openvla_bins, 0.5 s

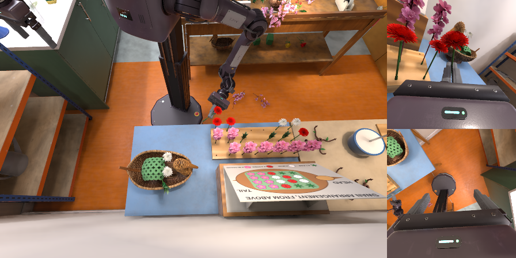R -522 -302 592, 1 38 93, -92 -36 16, 110. L 93 -72 950, -48 85 -23, -82 -53 -23, 2. Base. Camera 960, -2 -38 -92

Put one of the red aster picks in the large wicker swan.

128 128 128 128 128 128 255 46 154 94 138 112 126 1 128 128 128
